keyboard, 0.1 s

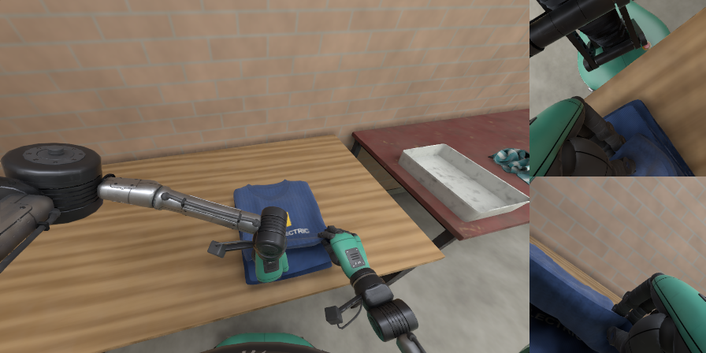R 172 519 266, -17 76 63, -17 -65 74, 0, tips 16 45 122, 21 61 127, 1 57 127, -13 48 121, -28 50 109. L -16 517 224, -17 74 65, -18 -67 72, 2, tips 18 -33 125, 21 -51 126, 2 -49 125, -13 -48 122, -28 -48 109. Base. Head 0 42. Camera 622, 0 70 72, 100 0 0

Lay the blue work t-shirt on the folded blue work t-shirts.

R> f6 s3 L> f7 s4 x2
